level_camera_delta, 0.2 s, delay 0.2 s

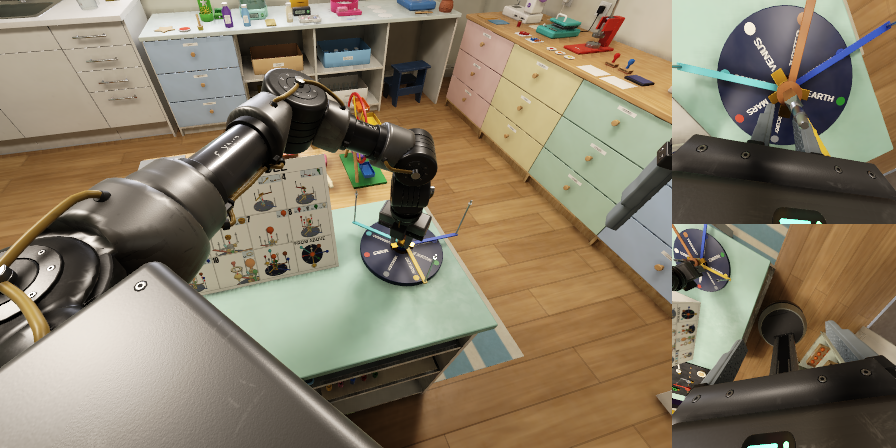R 327 212 167, 0 100 0, 81 0 -59, 110. L 168 605 485, 9 98 15, 86 0 -51, 27. Base. Head 36 48. Camera 683, 0 74 67, 100 0 0

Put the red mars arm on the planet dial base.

R500500500 L459444493499496500500 B500500500
